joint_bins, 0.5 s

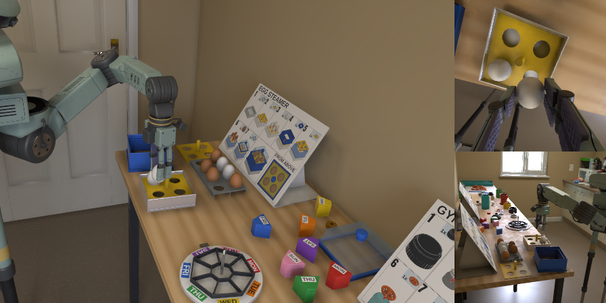R joints -33 111 70 121 61 94 -99, 531 -209 119, 0 -1 -100, 9 -100 1, 42. Torso joints 619. Base. Camera 78 -1104 716, 55 70 -46, 82 -57 11

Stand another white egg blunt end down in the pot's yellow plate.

130 121 146 139 144 115 123 84 128 128 128 128
